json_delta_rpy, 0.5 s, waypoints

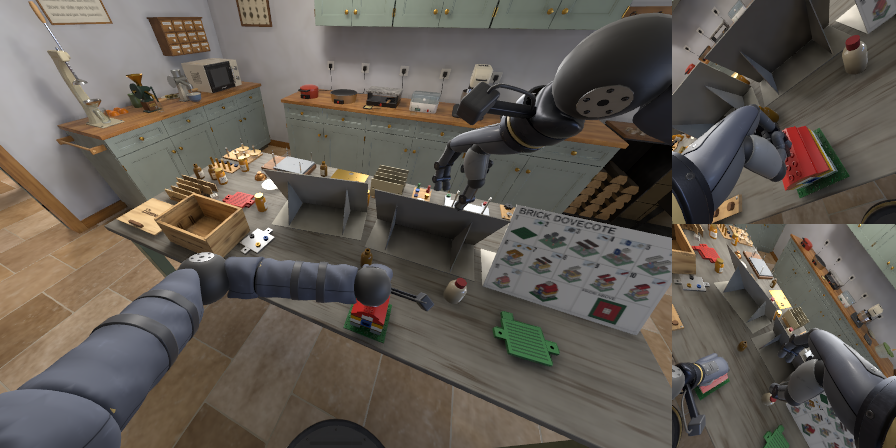R 461 -205 482, 0 0 -100, 99 14 0, 43, tips 15 18 124, 24 76 126, 6 76 126, -10 40 66, -22 39 60. L 453 -120 148, 0 -1 -100, -93 36 0, 0, tips 25 -48 82, 17 -51 125, 6 -44 76, -10 -40 71, -24 -38 65. Base. Head 0 43. Camera 133 0 713, 73 0 -68, 0 -100 0

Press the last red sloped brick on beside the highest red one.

{"right": {"position": {"x": 0.0, "y": -0.1, "z": -0.1}, "thumb": {"thumb_x": 0.1, "thumb_y": -0.2, "thumb_z": 0.0}, "index": {"index_x": 0.0, "index_y": -0.7, "index_z": 0.0}, "little": {"little_x": 0.1, "little_y": 0.0, "little_z": 0.1}}, "left": {"position": {"x": -2.7, "y": 2.9, "z": -15.2}, "rotation": {"roll": 0.5, "pitch": 0.0, "yaw": 0.0}, "thumb": {"thumb_x": -3.0, "thumb_y": 2.9, "thumb_z": -1.6}, "index": {"index_x": -0.1, "index_y": 3.1, "index_z": -0.9}, "middle": {"middle_x": 0.1, "middle_y": 0.3, "middle_z": -1.2}, "ring": {"ring_x": -0.1, "ring_y": 0.0, "ring_z": -4.7}, "little": {"little_x": 1.6, "little_y": -1.1, "little_z": -5.7}}, "base": {"forward": -0.1, "left": 0.0, "turn_left": 0.0}, "head": {"pan": 0.1, "tilt": 0.0}}
